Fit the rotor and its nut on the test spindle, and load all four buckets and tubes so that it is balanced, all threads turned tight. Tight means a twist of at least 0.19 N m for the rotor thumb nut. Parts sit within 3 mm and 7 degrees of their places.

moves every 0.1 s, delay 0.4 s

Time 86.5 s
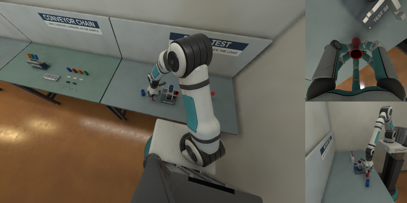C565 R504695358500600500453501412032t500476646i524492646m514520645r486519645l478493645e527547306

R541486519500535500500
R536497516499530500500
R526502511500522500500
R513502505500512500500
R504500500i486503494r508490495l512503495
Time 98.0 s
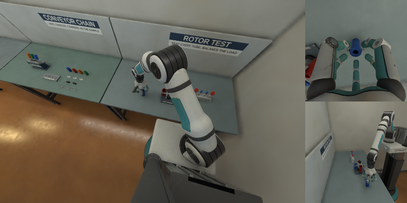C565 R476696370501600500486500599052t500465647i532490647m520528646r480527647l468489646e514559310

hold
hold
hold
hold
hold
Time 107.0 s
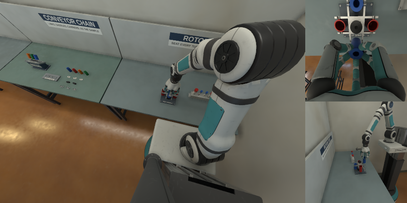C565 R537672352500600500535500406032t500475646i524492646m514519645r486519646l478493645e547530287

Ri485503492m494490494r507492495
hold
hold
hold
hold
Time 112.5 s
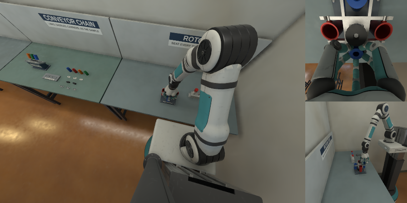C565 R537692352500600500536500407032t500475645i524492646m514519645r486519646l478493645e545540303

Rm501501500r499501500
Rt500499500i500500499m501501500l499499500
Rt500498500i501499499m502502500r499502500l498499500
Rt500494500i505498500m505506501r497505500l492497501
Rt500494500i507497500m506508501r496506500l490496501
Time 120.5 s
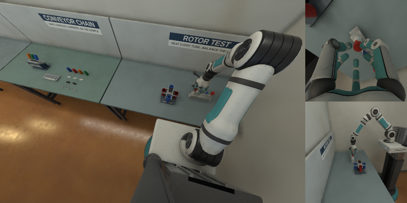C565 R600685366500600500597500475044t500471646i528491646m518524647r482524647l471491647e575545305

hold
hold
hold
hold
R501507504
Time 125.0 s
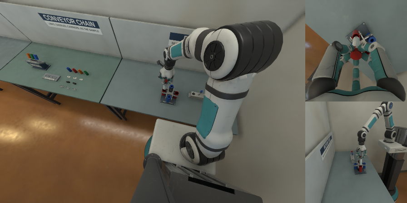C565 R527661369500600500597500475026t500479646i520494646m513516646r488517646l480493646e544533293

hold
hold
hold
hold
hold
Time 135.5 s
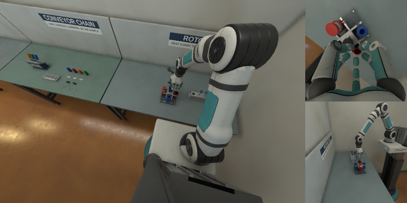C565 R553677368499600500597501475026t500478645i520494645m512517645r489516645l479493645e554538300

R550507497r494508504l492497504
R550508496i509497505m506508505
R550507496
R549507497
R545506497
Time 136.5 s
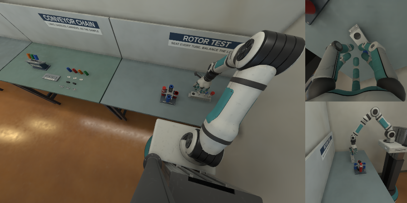C565 R606686365499600500597501475030t500477647i522493647m514519647r486519646l478493646e580547304

hold
hold
hold
hold
R499499499
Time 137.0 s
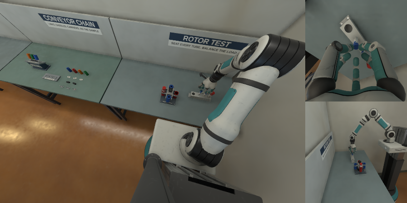C565 R613687364500600500597500475030t500477647i522493647m514519647r486519646l478493646e582548305

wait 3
R498507502
R496515505t500502500i498501500m499498500r501499500l501500500
R497516503t500505500i495502500m497496500r503497500l504501500
R499513500t500505500m497496500
R500506499t500505500i494502500m496496500r503496500l504502500
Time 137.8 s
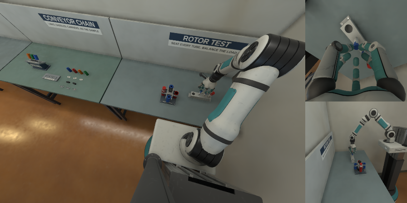C565 R613687364500600500597500475030t500477647i522493647m514519647r486519646l478493646e582549306

Rt500505500i494501500m496495500r502496500l504502500
R500499499r502496500l504502500
Rt500501500i498501499m499498499r500499500l501500500
Rt500504497i494502496m497495496r503496497l505501497
Rt500507495i490504493m494491493r506492494l509503494
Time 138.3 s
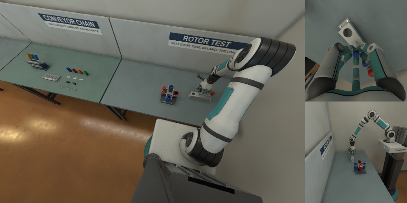C565 R612694366500600500597500475021t500482647i518495647m511515647r489516646l481494646e583552309

R500497499t500508496i489504494m493490494r507491494l510503494
R500488499t500506497i491503495m494492495r506493495l508503495
R500478499
R500472499
R498469498
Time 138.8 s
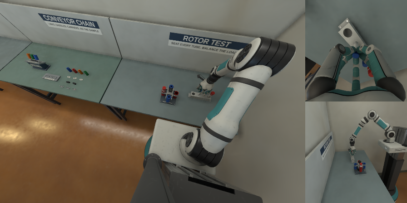C565 R612694366500600500597500475014t500486646i513496646m508512646r491513646l485495645e583552308

R489465496
R477464494
R463471492
R453479490t500507496r505492495l509503496
R450484489
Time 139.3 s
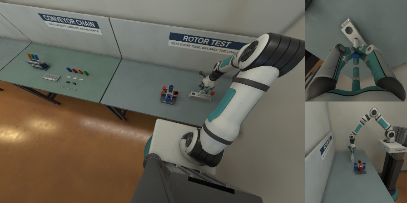C565 R611681365500600500597500475014t500486646i513496646m508512646r491513646l485495645e578543301

R449484489t500508496i489504494m493490494r506491494l510503495
R449484489t500509495i488504493m492489492r507490493l512503493
R450484488i487504493r508489493l512504493
R450484489
R450484489
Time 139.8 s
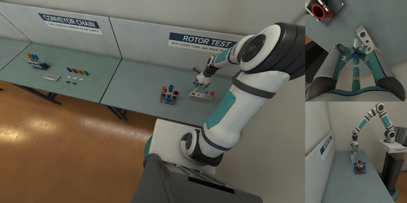C565 R588668361500600500597500475013t500486646i513496646m508512646r491513646l485495646e565533290

R450484489
R450486489
R452495489
R456505489
R471514493
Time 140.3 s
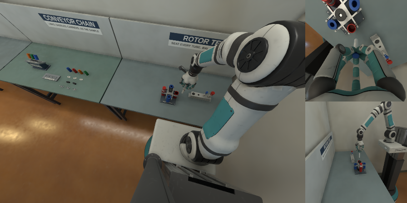C565 R559659356501600500597500475013t500486646i513496646m508512646r491512646l485495645e554527280

R488519497
R498513499t500508496i490504494m494491494r506491494l510503494
R501504499t500506497i492503496m495493496r505493496l508502496
Ri492503495
Rm495493495
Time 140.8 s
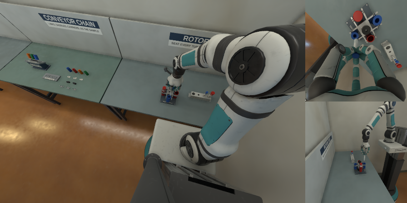C565 R538661351500600500597500475013t500486646i513496646m508511646r491512646l485495645e548527280

Rr505492495
hold
hold
hold
R501499499
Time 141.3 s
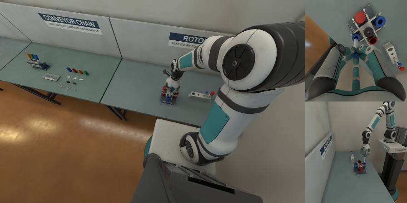C565 R537663351500600500597500475014t500486646i513496646m508512646r491513646l485495646e548527281

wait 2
R500508499
R500515500
R500517500
R500516499
R501521498
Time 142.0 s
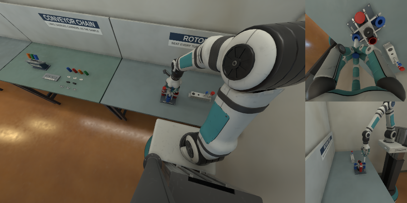C565 R537664352500600500597500475013t500486646i513496646m508512646r491513646l485495646e548528281

R502527499
R503528499
R503526499
R502519499
R501512499
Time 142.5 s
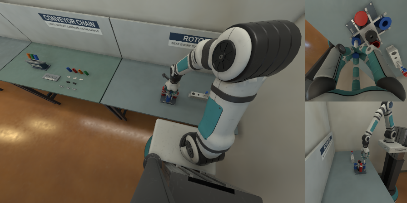C565 R537677352500600500597500475013t500486646i513496646m508512646r491512646l485495646e546533292

hold
hold
R501500498t500508495i490503495m494492495r506491494l510504494
Rt500507496i492502496m495493496r505492495l508504495
R501500499t500508496i490502495m494492495r506491494l510504495
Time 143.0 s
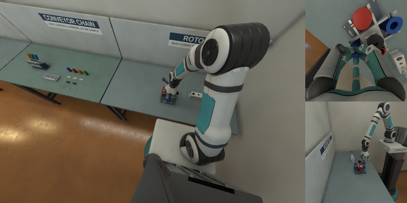C565 R538686352500600500597500475013t500486646i513496646m508512646r491512646l485495646e546537299

Rt500509495i489503494m493491494r507490493l511504494
Rt500510495i487504493m492489493r508489493l512504493
Rt500507496i490503495m494492495r506491495l509503495
R501499499t500502499i497501499m498497499r502497499l503501499
Rt500499500i501500500m500501500r499500500l499500500
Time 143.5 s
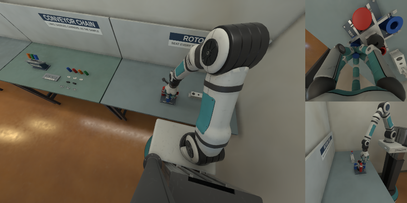C565 R538686352500600500597500475013t500486646i513495646m508512646r491512645l485495645e546537299

Rm500501500
Rt500499499i501500499m501501499r499501499
Rt500499500l499500500
Rt500497500i503499500m502503500r498503500l497499500
Rt500494500i508497500m504505500r496506500l493498500
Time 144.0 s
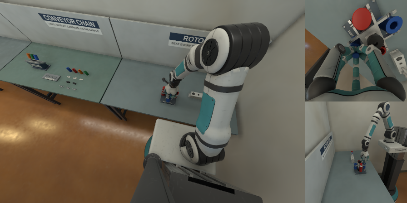C565 R538686352500600500597500475016t500484646i514495647m509513647r490513646l484495646e546537299

Rr497505501
Rt500496501i505498501m503504501r498503501l496499501
Rt500498501l499499501
hold
Ri501500500
R500494499
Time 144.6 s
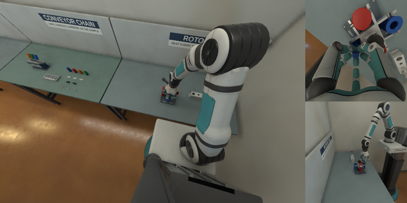C565 R538686352500600500597500475028t500478646i521493646m513517646r487519646l478493646e546537299

R501483499
R507475499500501500500t500497500i503500500m502502500r499502500l498499500
R522475500500504500500t500494500i506499500m504505500r497505500l495498500
R537482501500506500500t500494500i506498500r496505500l494498500
R546494502500508500500
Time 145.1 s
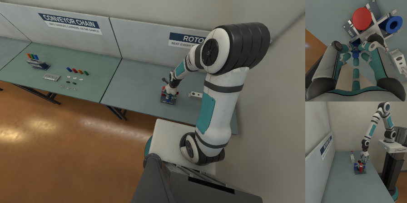C565 R538685352500600500597500475031t500477647i522492647m514519647r486519646l477492647e546535296

R549503503500508500500t500498500i502499500m501502500
R550505503500508500500l499500500
R550505502500509499500
R550504502500509499500
R550504503500509499500
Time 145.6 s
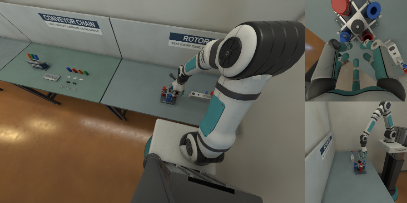C565 R552676353499600500594501467042t500471647i528491646m517523647r483524646l472491647e553532291

R550505503500509499500
R550505502500509499500
R551505502501508500500
R550505502501508500500
R550505503500509499500
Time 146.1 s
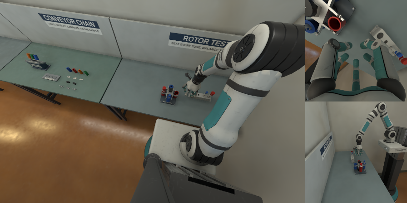C565 R582679355500600500587500450044t500470647i528491646m517524647r482524647l471491647e567536296

R550504503500509499500
R550504503500509499500
R548505502500508499500
R543505502500507500500
R535503502500506500500
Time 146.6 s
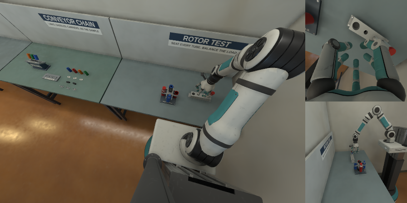C565 R610683357499600500577501436044t500470647i528491646m517524647r482524647l471491647e581543299

R524501501500505499500
R514500500
R505500499
hold
hold
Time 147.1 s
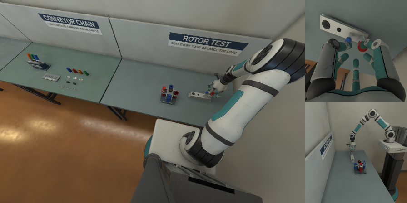C565 R633685358499600500568501426044t500470647i529491646m517524647r482524647l471491647e591550301

hold
hold
R499499499
hold
hold
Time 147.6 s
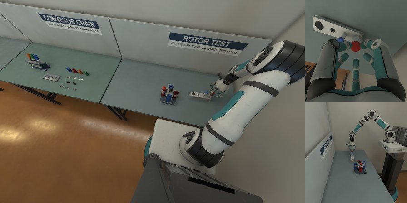C565 R635686358500600500567500425044t500470647i529491646m517524647r482524647l471491647e592550301

R499506503
R498514506t500502500i499500500m499498500r501499500l502501500
R499516504t500506500i495502500m497495500r503496500l505502500
R500513501t500509500i492503500m495493500r505493500l508503500
R500506499t500505500i491503500m497496500r506492500l505502500
Rt500505500i495502500m496495500r503496500l505502500
Rt500501499i499500499m499498499r501499499l502500499
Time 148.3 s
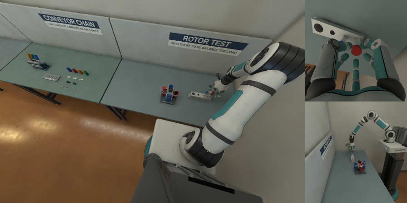C565 R635691360500600500567500425040t500472647i527491647m517523647r483523647l473491647e593554304

Rt500505497i494502496m495494496r504495496l507502496
Rt500509495i488504493m492490493r508490493l512504493
Rt500511495i486505492m491488492r509488492l514505493
Ri487504493
hold
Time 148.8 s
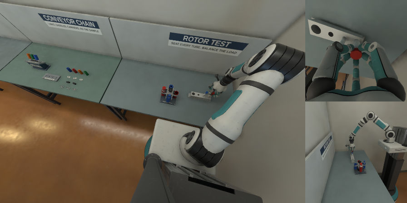C565 R635692360500600500567500425028t500478646i521493646m513518647r487518646l479493646e593555304

R500498499
R500488499
R500478499
R499471498
R499468499
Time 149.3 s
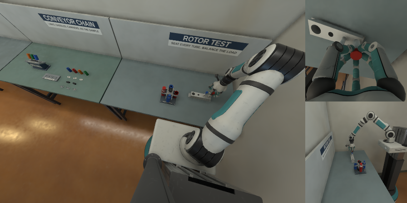C565 R635692360500600500567500425026t500480646i520494645m513517646r487517646l480494646e593555304

R500460499
R498453499
R487453499
R473459499
R460470500
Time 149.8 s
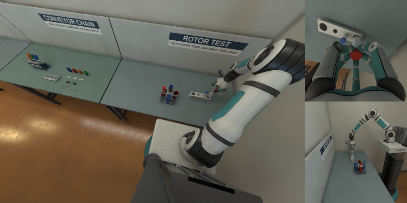C565 R635679360500600500567500425026t500480646i520494645m513517646r487517646l480494646e590548300

R452481500
R447490500
R446495500
R446498500
R447499500
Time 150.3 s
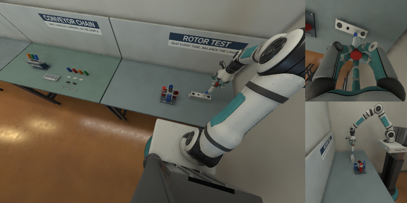C565 R618657360501600500567500425026t500480646i520494645m513517646r487517646l480494646e576535289

R447500500
R447501500
R447502500
R447502499
R448502499
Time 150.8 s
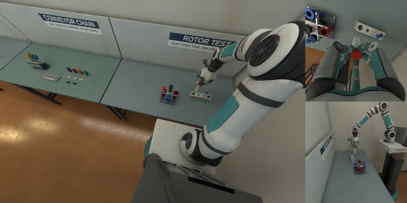C565 R588656361501600500567500425026t500480646i520494645m513517646r487517646l480494646e564530285

R453505500
R468511500i488504494m491488492
R483515499
R494509498
hold
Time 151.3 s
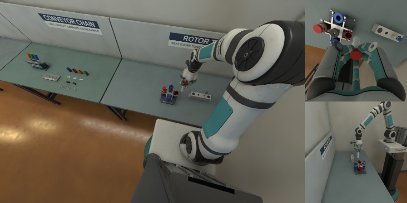C565 R559658362501600500567500425026t500480646i520494645m513517646r487517646l480494646e555529285

R501499498
R501499499t500510495r509490494
hold
hold
R502499499
